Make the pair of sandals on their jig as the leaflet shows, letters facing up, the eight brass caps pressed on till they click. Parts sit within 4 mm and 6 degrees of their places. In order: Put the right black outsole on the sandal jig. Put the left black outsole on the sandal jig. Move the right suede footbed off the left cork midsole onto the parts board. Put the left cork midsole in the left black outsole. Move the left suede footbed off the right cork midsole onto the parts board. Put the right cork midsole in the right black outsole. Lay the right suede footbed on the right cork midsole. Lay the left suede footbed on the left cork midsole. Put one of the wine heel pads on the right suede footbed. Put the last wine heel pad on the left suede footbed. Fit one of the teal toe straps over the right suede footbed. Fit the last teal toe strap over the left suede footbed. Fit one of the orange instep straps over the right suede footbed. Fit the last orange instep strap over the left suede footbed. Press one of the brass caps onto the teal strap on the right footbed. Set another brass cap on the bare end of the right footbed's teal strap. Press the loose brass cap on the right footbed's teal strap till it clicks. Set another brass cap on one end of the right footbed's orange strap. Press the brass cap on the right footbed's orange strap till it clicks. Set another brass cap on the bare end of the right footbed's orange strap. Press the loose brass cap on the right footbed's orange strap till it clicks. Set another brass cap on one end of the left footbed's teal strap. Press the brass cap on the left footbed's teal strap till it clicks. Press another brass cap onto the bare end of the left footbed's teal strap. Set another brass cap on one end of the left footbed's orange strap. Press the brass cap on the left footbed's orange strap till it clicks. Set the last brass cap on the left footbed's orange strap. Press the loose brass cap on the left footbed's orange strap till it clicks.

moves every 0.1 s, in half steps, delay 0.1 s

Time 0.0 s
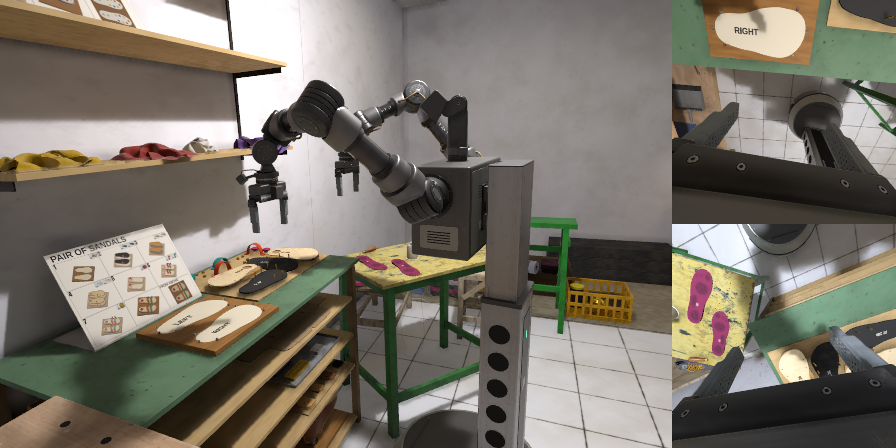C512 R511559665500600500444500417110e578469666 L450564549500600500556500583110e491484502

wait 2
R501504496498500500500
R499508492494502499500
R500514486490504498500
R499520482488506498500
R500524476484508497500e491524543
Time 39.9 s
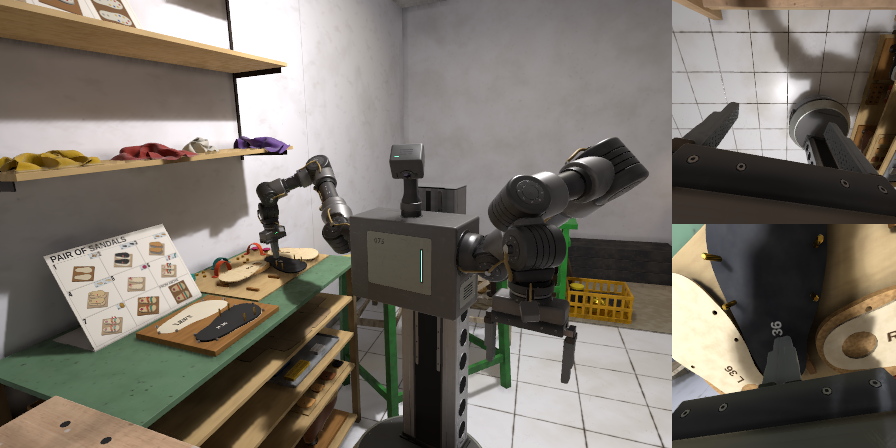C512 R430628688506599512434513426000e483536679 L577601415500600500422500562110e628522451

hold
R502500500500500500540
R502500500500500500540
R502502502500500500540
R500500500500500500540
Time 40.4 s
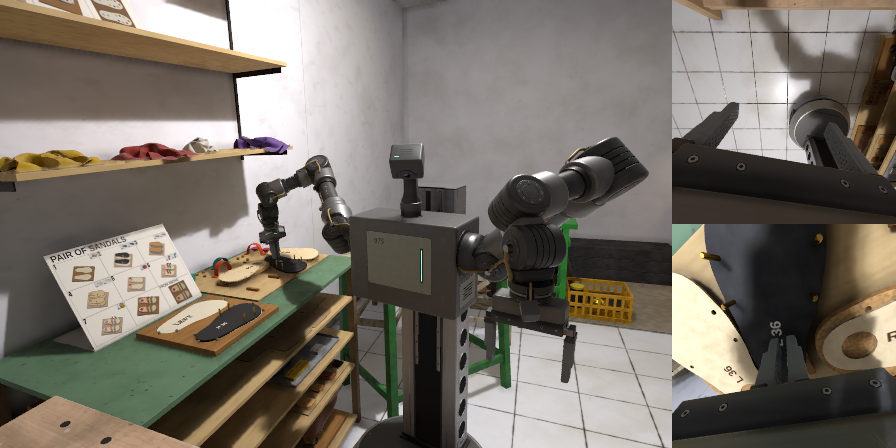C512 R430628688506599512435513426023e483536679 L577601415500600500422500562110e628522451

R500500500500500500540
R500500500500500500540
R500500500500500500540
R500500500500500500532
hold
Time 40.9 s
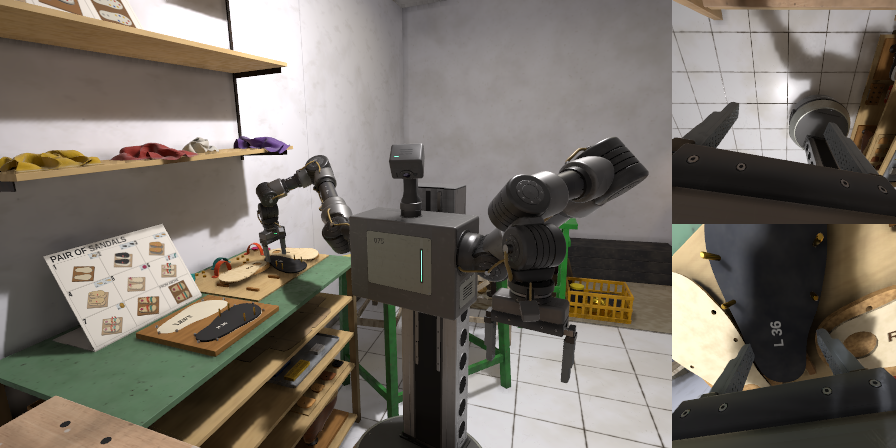C512 R430628688506599512435513426095e483536679 L577601415500600500422500562110e628522451

hold
hold
hold
R518500489496508501478
R534502479494514501500
R543506477491518503500 L500500500
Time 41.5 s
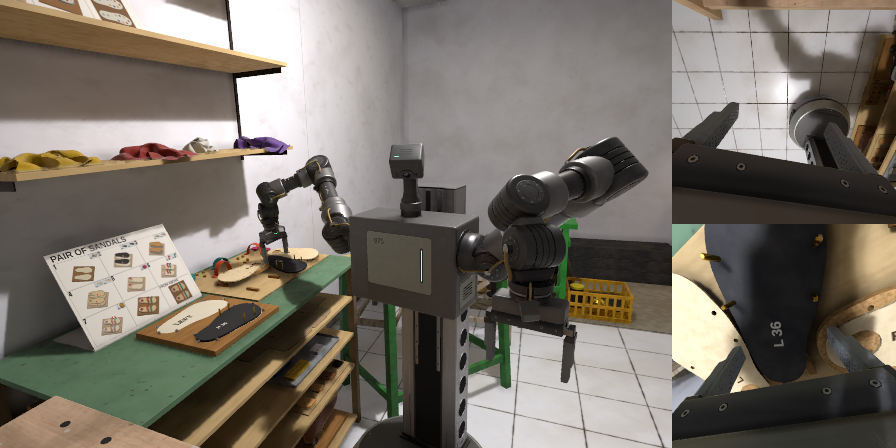C512 R433628686506599510431511428103e486536680 L577601415500600500422500562110e628522451

R538510480492516501500
R524516488494512501500
R510518492
R506512491
R508506487
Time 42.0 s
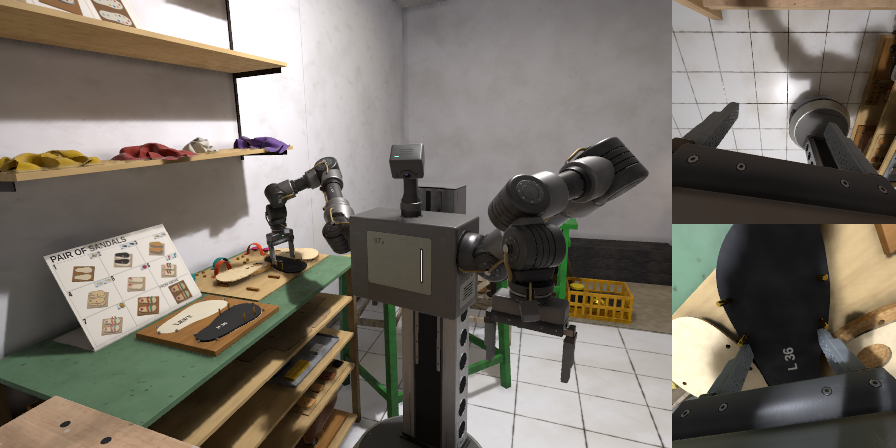C512 R438631683506600505425508434084e491538682 L577601415500600500422500562110e628522451

R513500484e512516510
R514500480500498500500e517532519
R514500476500496500500e517540521
R517500474500496500500e515538519
R517500472500494500500e515536517
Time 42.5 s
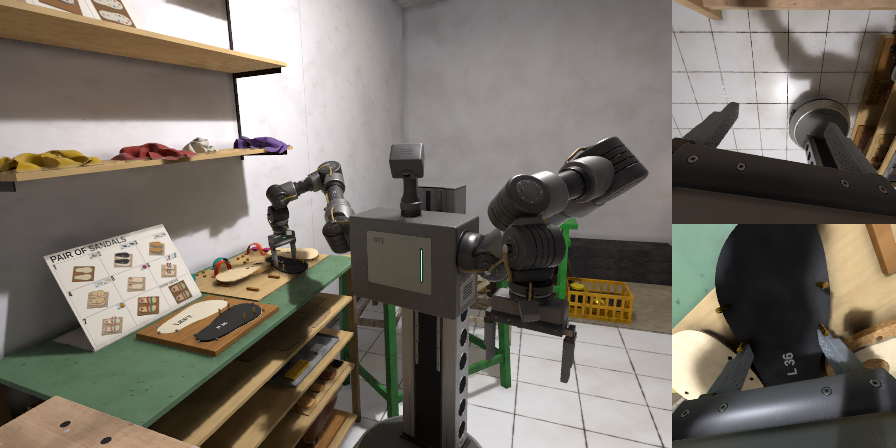C512 R441632678506600506426508433084e495545685 L577601415500600500422500562110e628522451

R517500471e512532514
R515500474498496498500e507522509
R512500480498496498500e503514507
R503494492
R496486501500500500522
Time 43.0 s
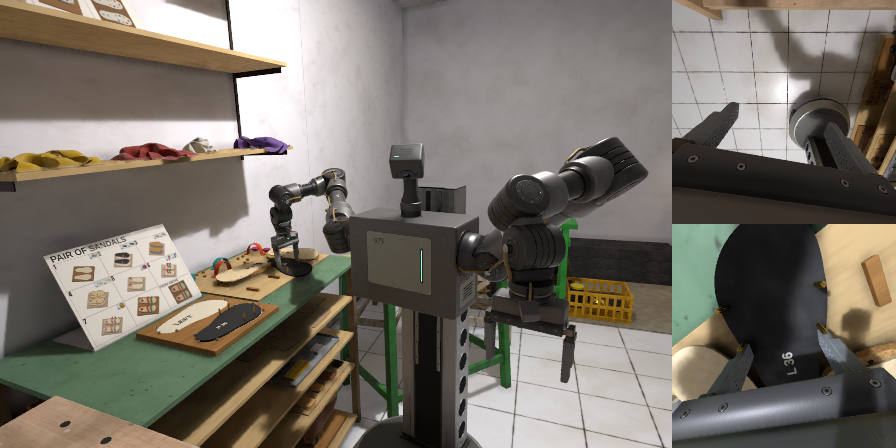C512 R445632673506600506429508430084e496550688 L577601415500600500422500562110e628522451

R490474508
R486470512500500498500e490470486
R480476521e485460481
R473486528e477460480
R473492528502500500500e479466482
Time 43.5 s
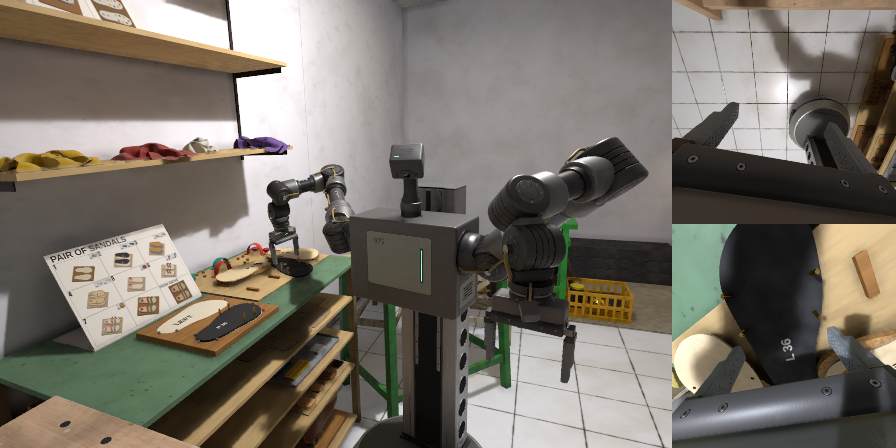C512 R441626677507600506429509430106e494543684 L577601415500600500422500562110e628522451

R480496521e482476487
R490498510e489488492
R497500504500500500500
hold
hold
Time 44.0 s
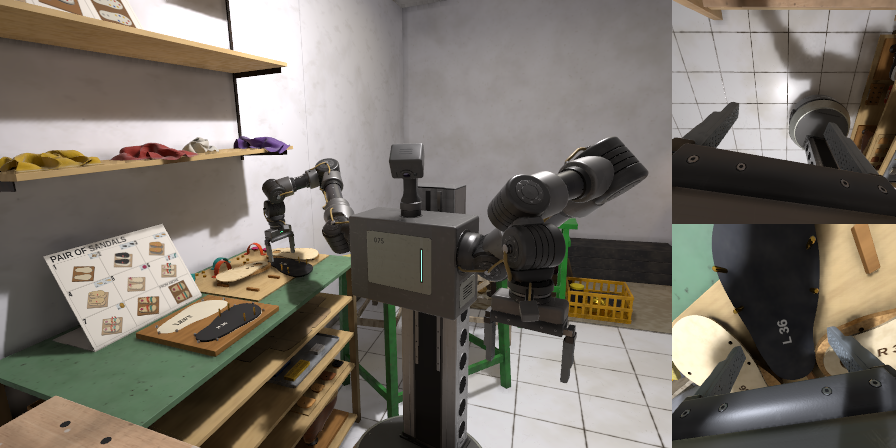C512 R438625679507600507429510430106e491539682 L577601415500600500422500562110e628522451

R498470498
R497444493500494500500e505486493
R497446493502464498500e503490494
R495470495503432496500e498498498
R492488497505410495500e496494497
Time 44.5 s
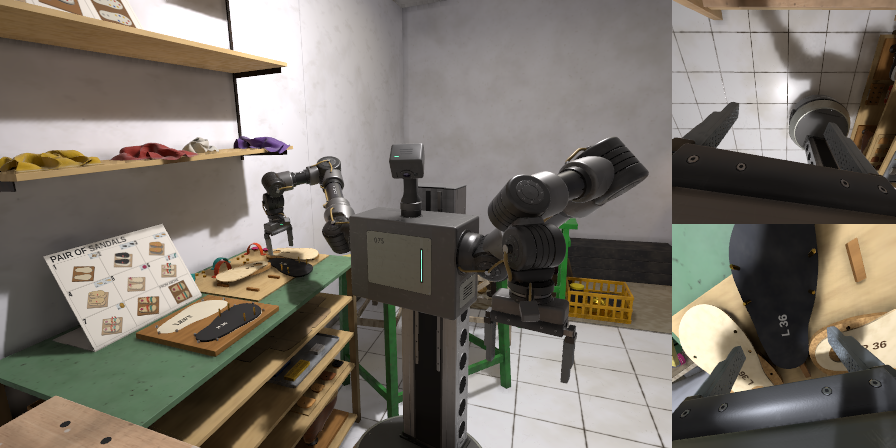C512 R437617678506599509446511416106e492537681 L577601415500600500422500562110e628522451

R491494492505406495500e498496498
R492496488503406494500e500498500
R494496489501404492504e502502500
R494498489501404492500e502504502
R492500488501406492500e502504502
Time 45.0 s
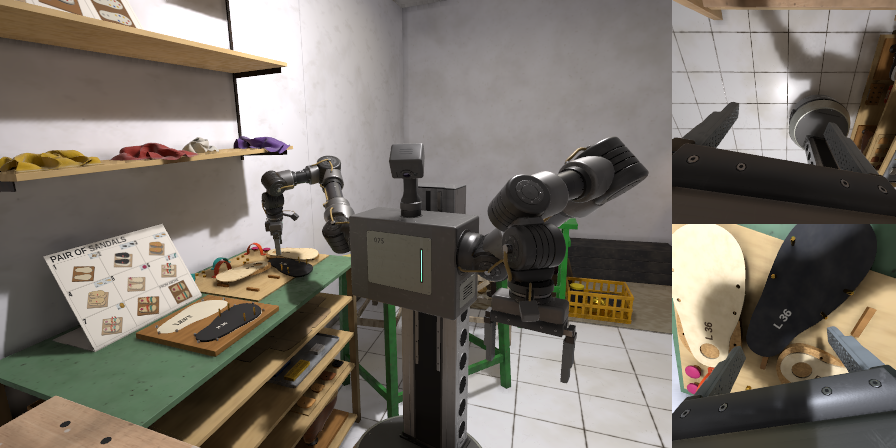C512 R435616676501599515532514406110e492537681 L577601415500600500422500562110e628522451

R492500486501406492500e502500500
R492500486502406490500e500498500
R492500486500406490500
R492500486500406488500
R492502486498406487500
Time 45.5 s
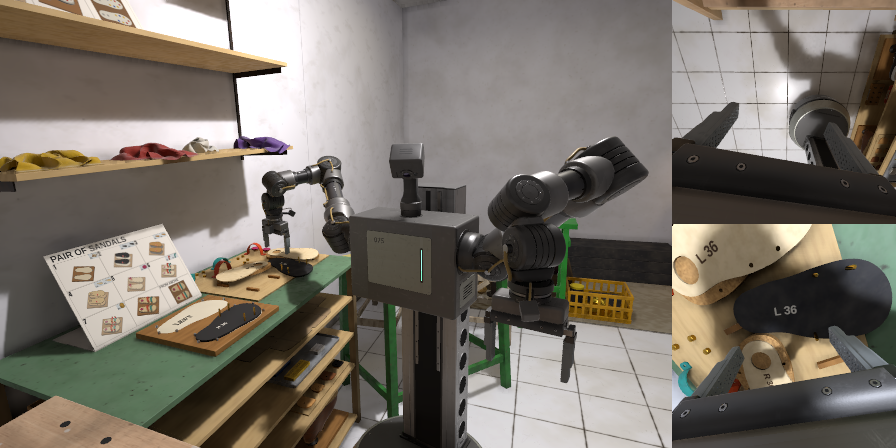C512 R433616673498599515587509451110e492537681 L577601415500600500422500562110e628522451

R493502485498406487500
R493502485498406486500e492484488
R494500485498406486500e489474482
R494500485497406483500e487474482
R494500487497406483500e483470479
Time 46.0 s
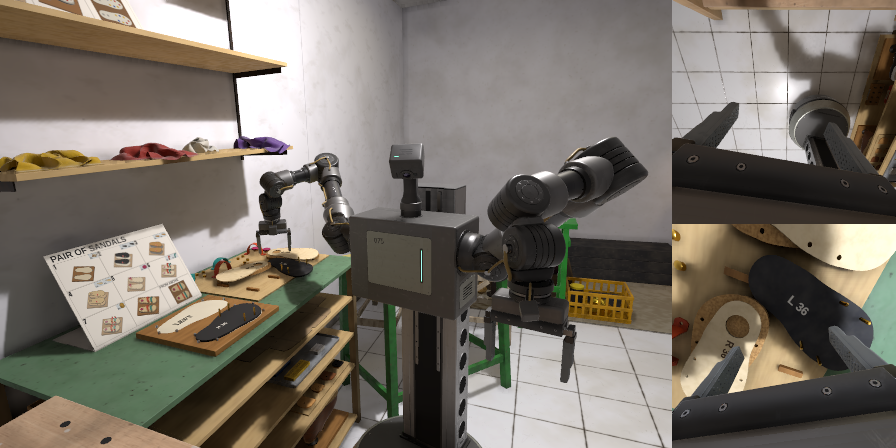C512 R432616669500599511596497529110e489532678 L577601415500600500422500562110e628522451

R494502487497406483500e479472478
R496502487496414485500
R497500491496442489500
hold
R500500500
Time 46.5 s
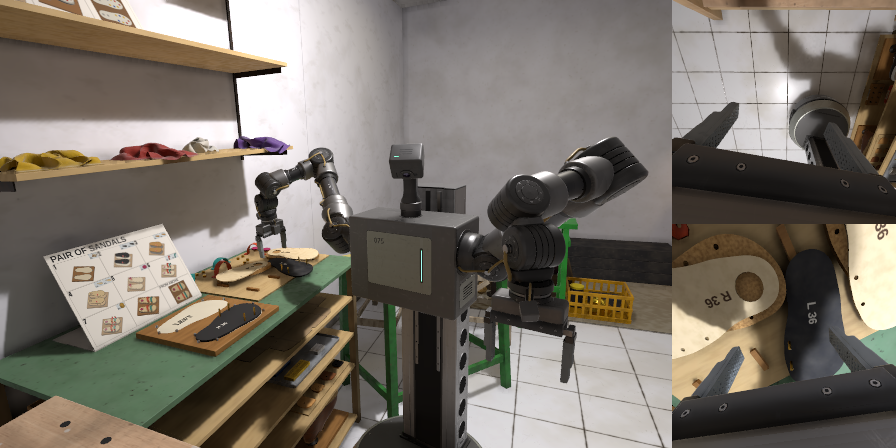C512 R431616667504599510564490576110e485528674 L577601415500600500422500562110e628522451

hold
hold
B500500495
B500500483
B500500470
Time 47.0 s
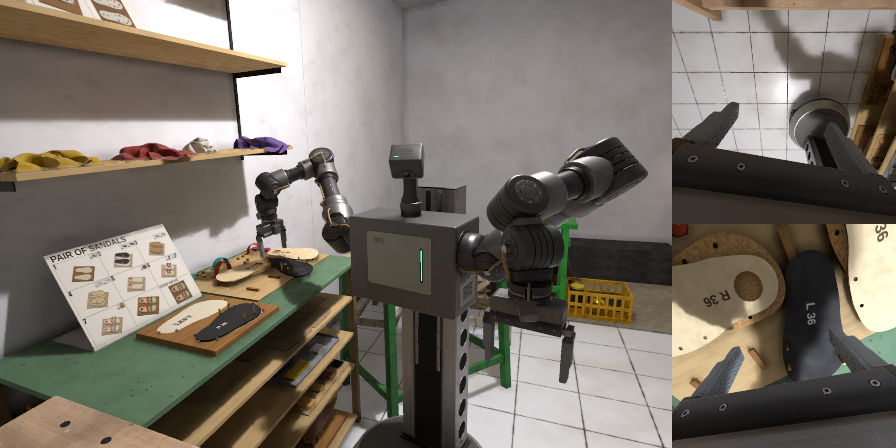C512 R433616669504599510565490575110e487528676 L575601414500600500423500564110e626522450

R500500502 L498498502 B500500466
B500500478
L500500500
hold
hold
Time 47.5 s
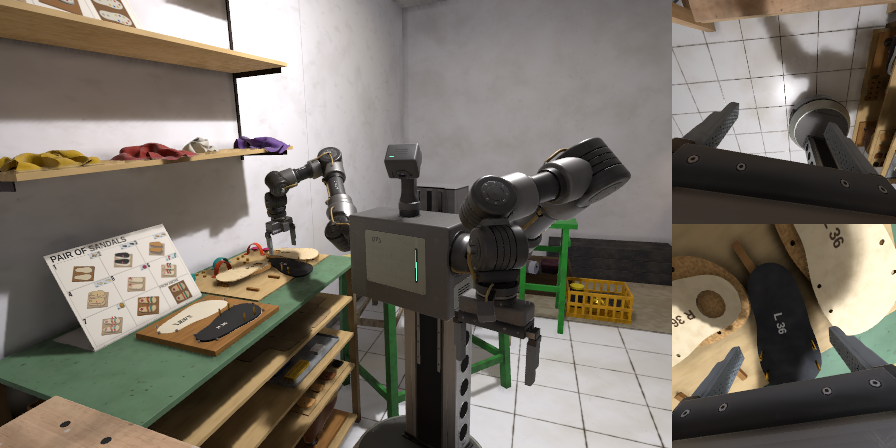C512 R439616677505599509570490570110e494528681 L564601414500600500427500569110e617522446

hold
hold
hold
hold
hold
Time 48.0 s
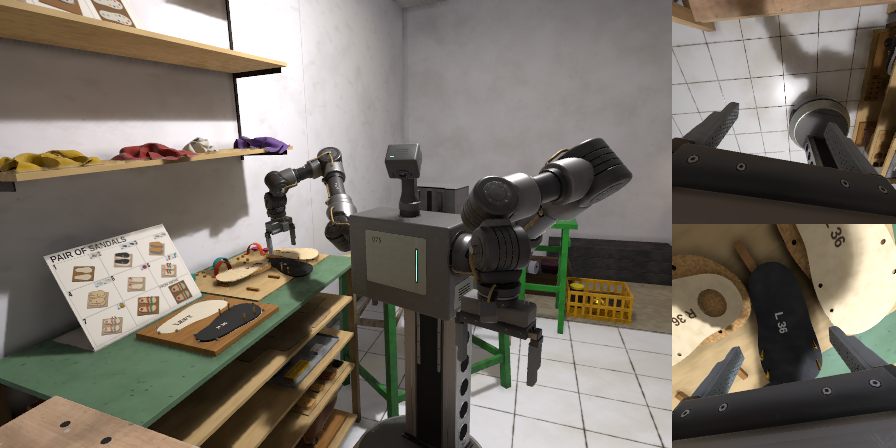C512 R439616677505599509570490570110e494528680 L564601414500600500427500569110e618522446

L500498500
R500502500e497498504 L500490500e500490500
Re494492509 L500480500e500480500
Re492488513 L500472500e500470498
Re490486512 L500468500e500466498
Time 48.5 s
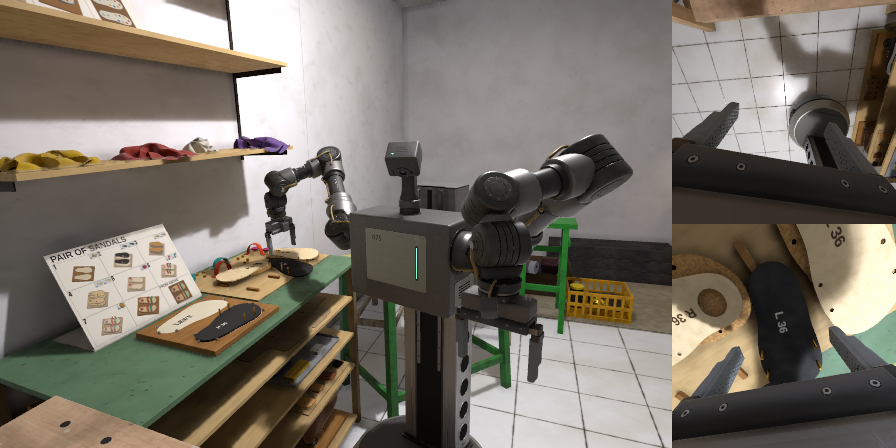C512 R439616677505599509570490570110e493527682 L564598414500600500427500569110e618518446

Re489484514 L500462500e500462500
Re489484514 L500460500e500460500
Re490484512 L500462500e500462500
Re490486510 L500466500e500466500
R500498500e492488509 L500474500e500474500
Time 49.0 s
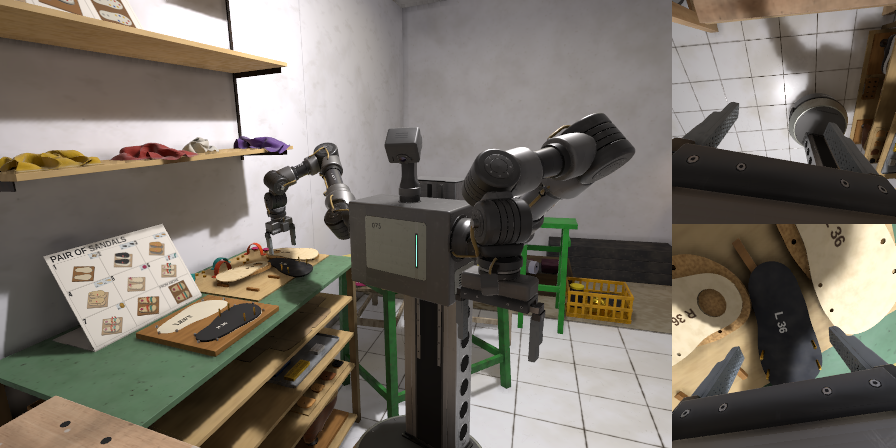C512 R439616677505599509570490570110e490523685 L564588414500600500427500569110e618509446

Re495492505 L500482500e500482500
hold
hold
hold
R500514500
R502532502 L500498500
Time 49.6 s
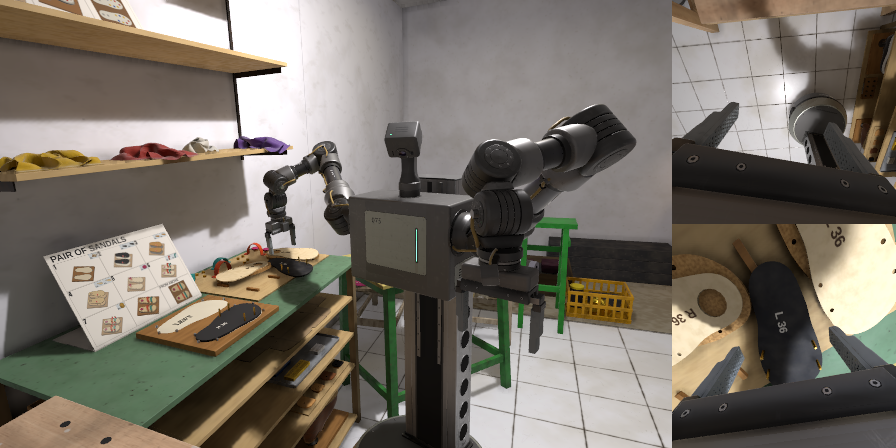C512 R439616677505599509570490570110e490523686 L564586414500600500427500569110e618507446

R502542502
R500538502
R500524500
hold
hold
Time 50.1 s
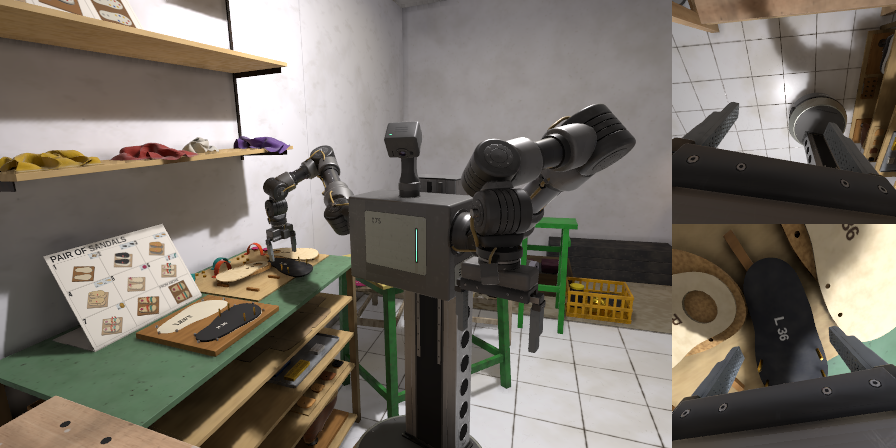C512 R439624678505599509570490571110e488527688 L564586414500600500427500569110e618507446

hold
R500500500
R500508502
R500520502
R502530502500500502500
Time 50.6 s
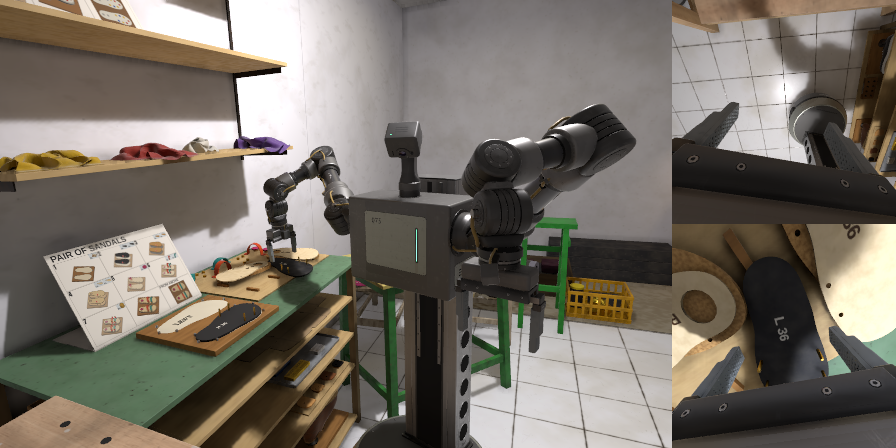C512 R440625678505599509570490570110e487528688 L564586414500600500427500569110e618507446

R502538502
R504538503
R501532504
R502520502
R500510500
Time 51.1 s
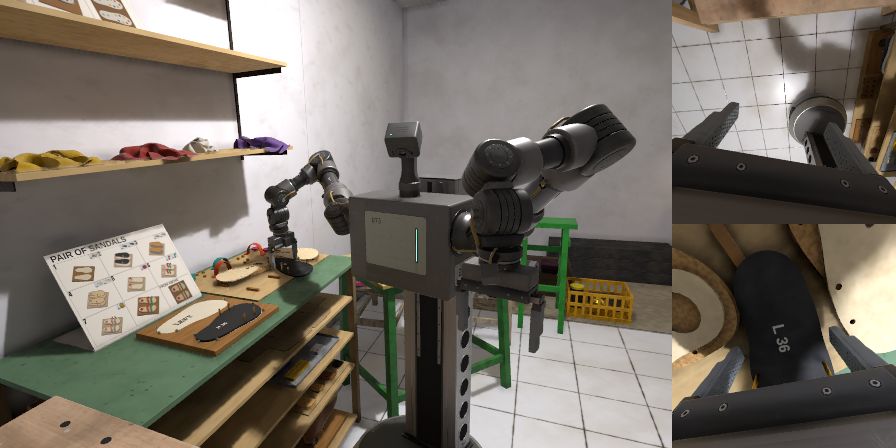C512 R440634678504599509570491571110e486532690 L564586414500600500427500569110e618507446

hold
hold
R500500500500500500460
R500500500500500500460
R500500500500500500460
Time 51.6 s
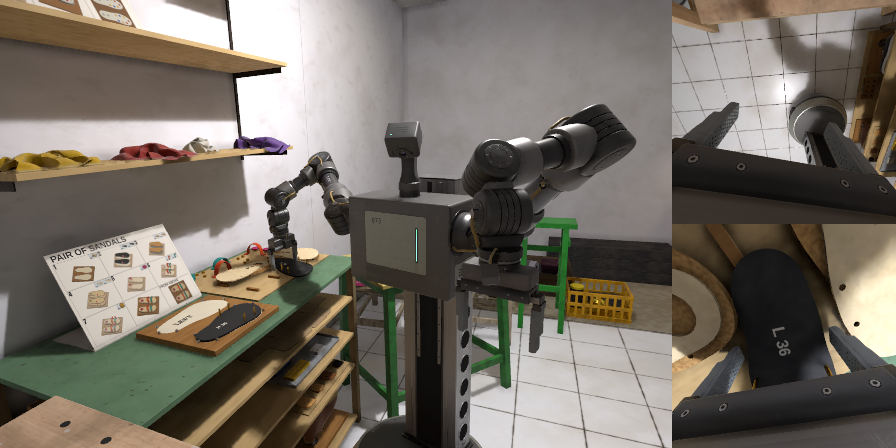C512 R440635678504599509570490570099e485533690 L564586414500600500427500569110e618507446

R500498500500500500460
R500498500500500500490
R500498500500500500490
R500498500500500500490
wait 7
R502492500498500500500
R502482500
R502468500
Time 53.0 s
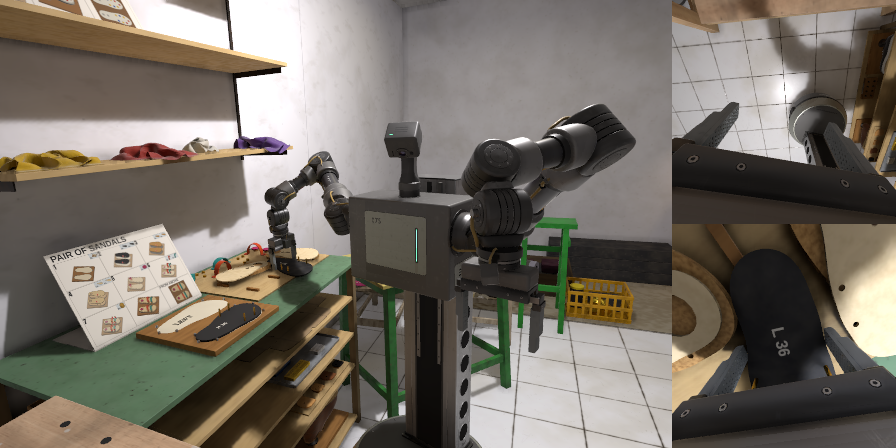C512 R440632679504600509570491571098e486532690 L564586414500600500427500569110e618507446

R500462500
R500470498
hold
hold
hold
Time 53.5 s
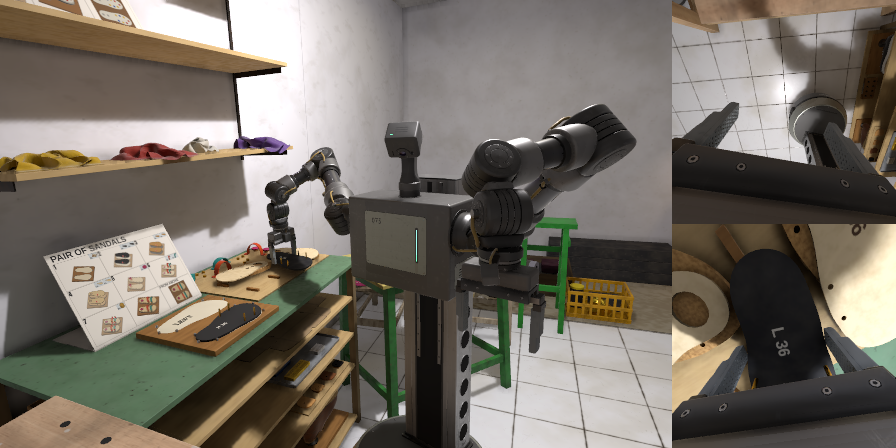C512 R440628678504600509570491571098e488528689 L564586414500600500427500569110e618507446

R500500500500500500512
R500500500
hold
hold
hold
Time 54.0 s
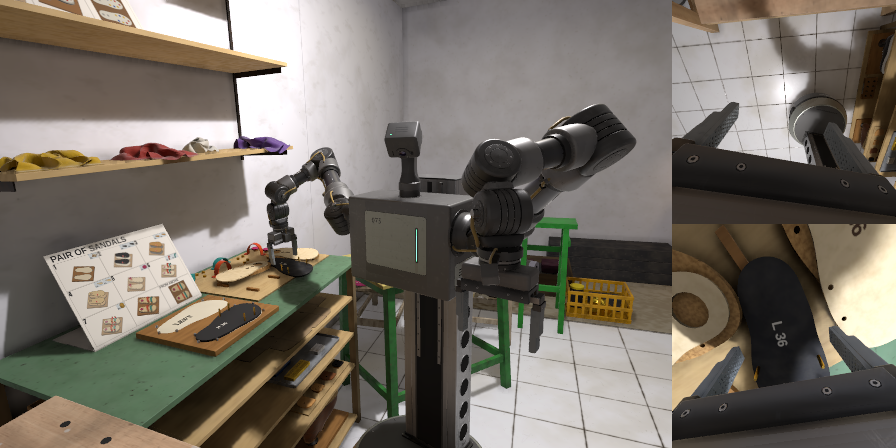C512 R440628678504600509570491571110e488529689 L564586414500600500427500569110e618507446

hold
R500476500
R500454500
R498450498e514476490
R497468493
R497504495
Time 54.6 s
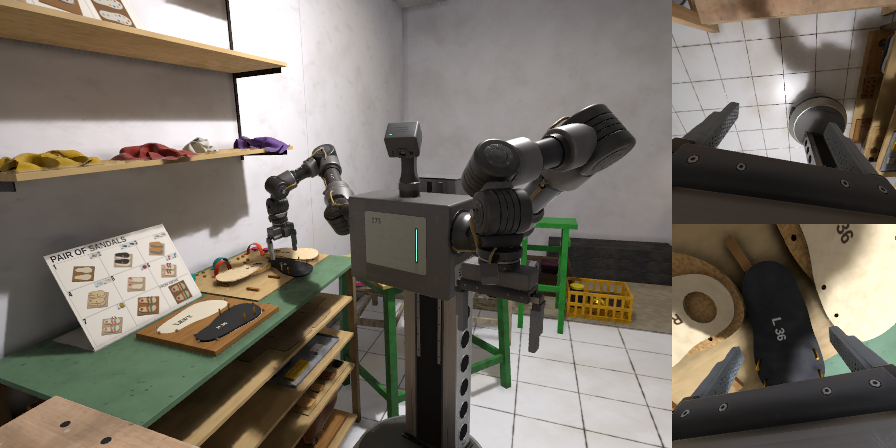C512 R440621678504600509570491571110e490524687 L564586414500600500427500569110e618507446

R498532498
R498532500
hold
hold
hold
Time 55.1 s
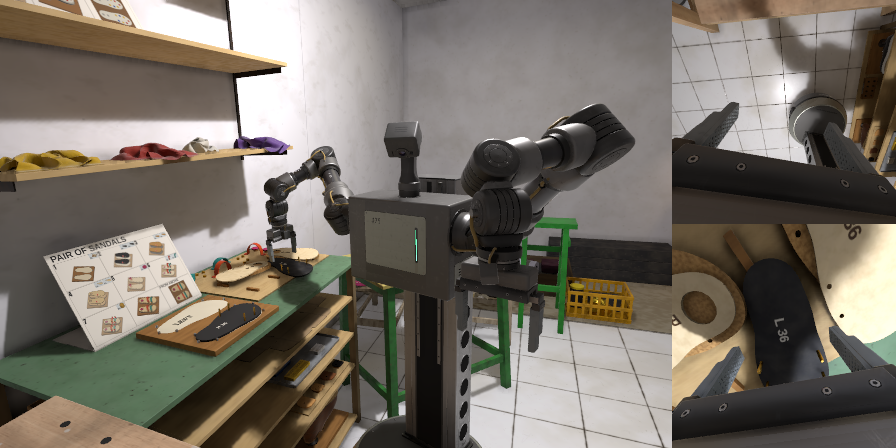C512 R439625678504600509570491571110e488527688 L564586414500600500427500569110e618507446

hold
R500514500
R502526502
R502536502
R502538502
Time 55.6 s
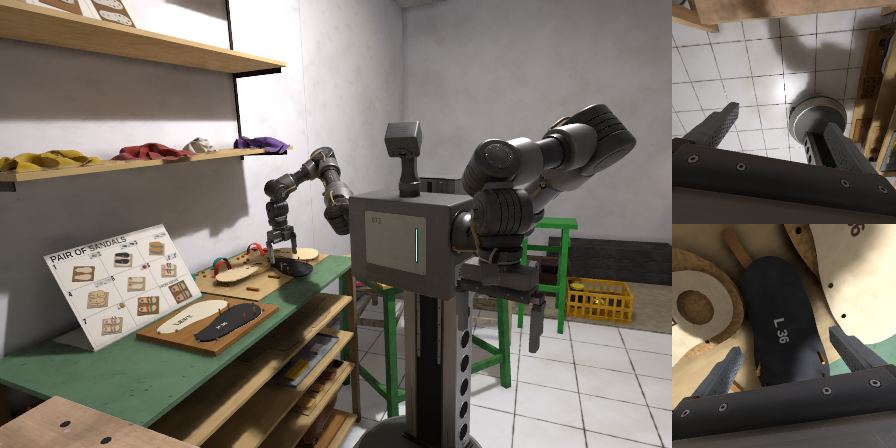C512 R440628678504600509570491571110e487529689 L564586414500600500427500569110e618507446

R502536502
R502528502
R500516502
hold
hold
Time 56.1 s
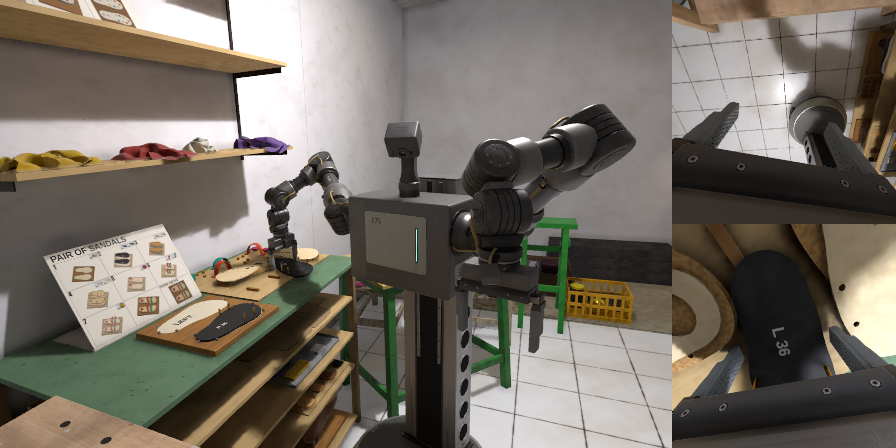C512 R440635678504600509570491571110e486533690 L564586414500600500427500569110e618507446

R502498498500500500460
R502500500500500500460
R500500500500500500460
hold
R500500500500500500490
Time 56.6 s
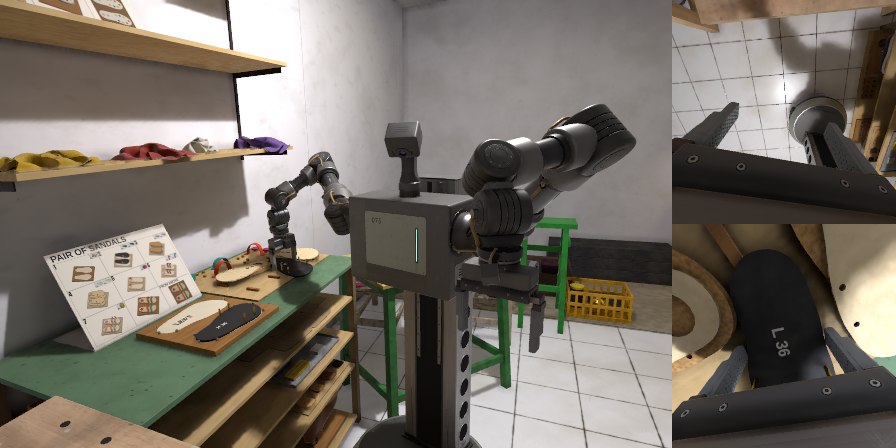C512 R440635678504600509570491571098e486533690 L564586414500600500427500569110e618507446

R500500500500500500490
R500498500500500500490
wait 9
R500492498498500498500
R500482498
R500468500
R502462500
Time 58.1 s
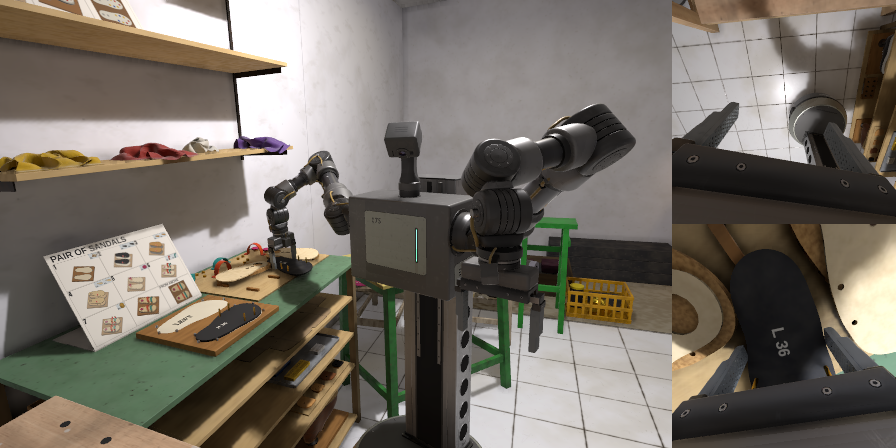C512 R440632678505600508570491571098e486531689 L564586414500600500427500569110e618507446

R502470500
hold
hold
hold
hold
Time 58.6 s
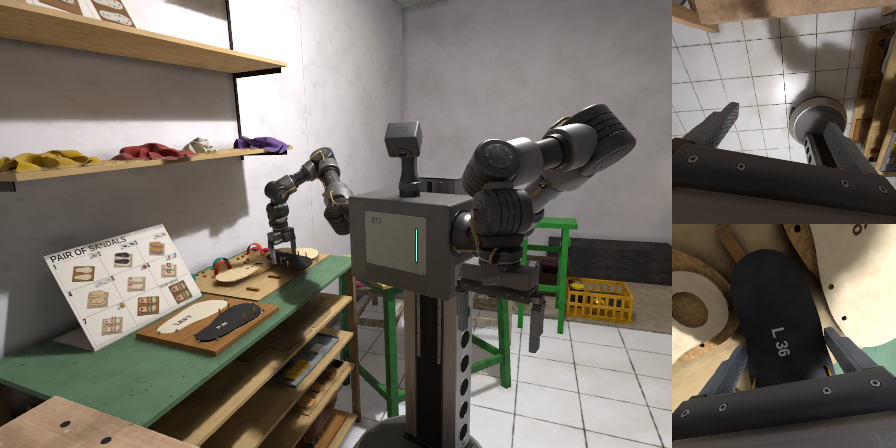C512 R440628678505600508570491571098e488528689 L564586414500600500427500569110e618507446

R500500498500500500512
hold
hold
hold
hold
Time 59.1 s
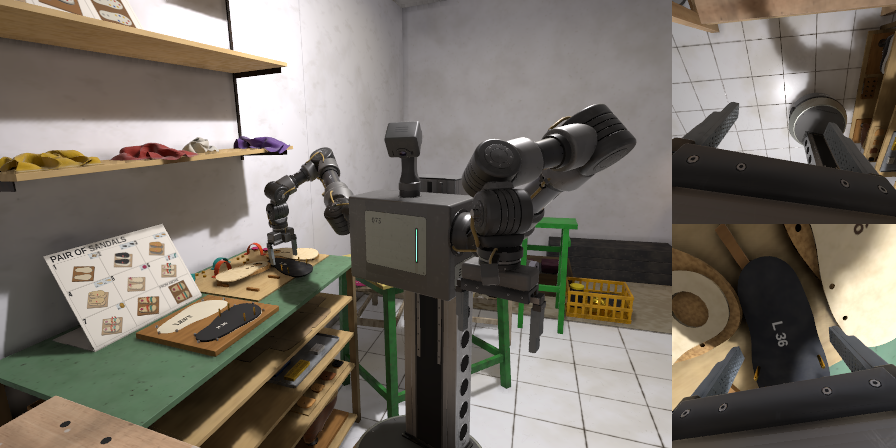C512 R440628678505600508570491571110e487529689 L564586414500600500427500569110e618507446

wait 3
R500514500
R500528498
R500534498
R500530500e494524509
R500518500
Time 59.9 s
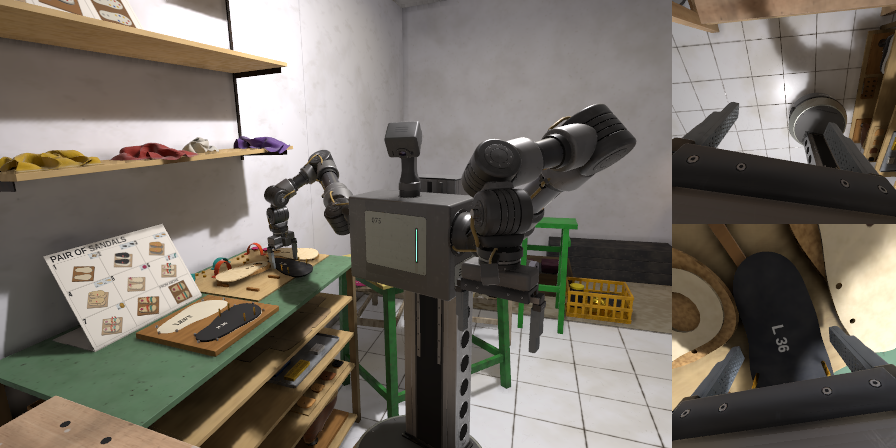C512 R440634678505600508570491571110e486532690 L564586414500600500427500569110e618507446

hold
hold
R500500500502500500460
R500500500500500500460
R500500500500500500460
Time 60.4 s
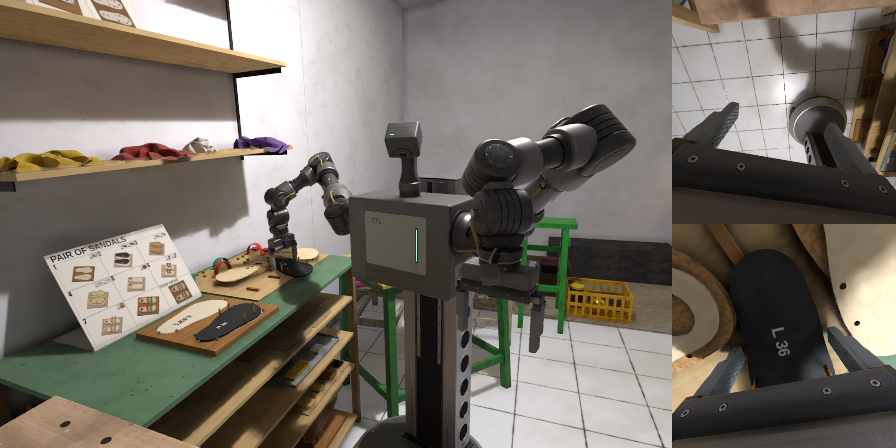C512 R440635678505600508570491571098e485533690 L564586414500600500427500569110e618507446

R500500500500500500490
R500500500500500500490
R500500500500500500490
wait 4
R500492500
R500482500
R500468500
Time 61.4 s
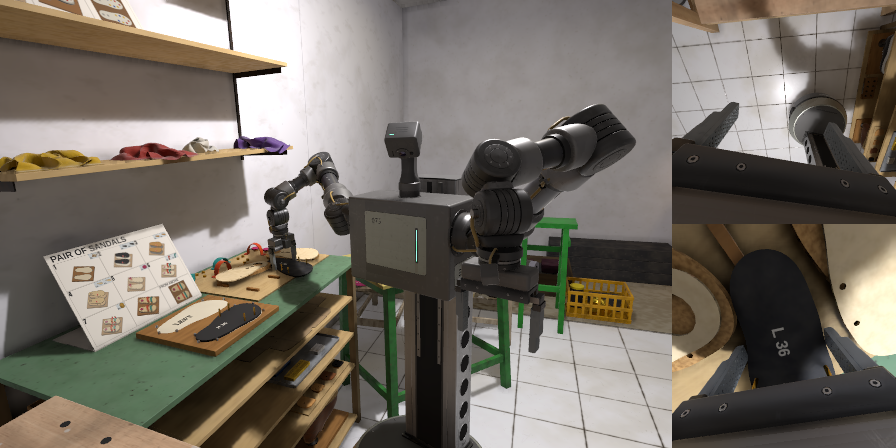C512 R440633678505600509570490571098e486532690 L564586414500600500427500569110e618507446

R500462500
R502470498
hold
hold
hold
